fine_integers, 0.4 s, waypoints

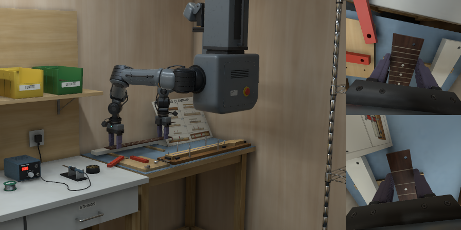R 596 -163 978, 1 -1 -100, -100 0 -1, 44. L 595 197 978, 1 0 -100, 100 0 1, 54. Base. Camera -1530 1867 1588, 70 -70 -16, -70 -71 1
59621,-16344,97804,-22202,22195,-161,4408,59548,19741,97762,22197,22172,66,5409,0,0,0

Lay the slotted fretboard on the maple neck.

49263,-27136,100822,-22213,22189,-22,3426,49219,8958,100887,22213,22170,-78,4439,-10,-13,0
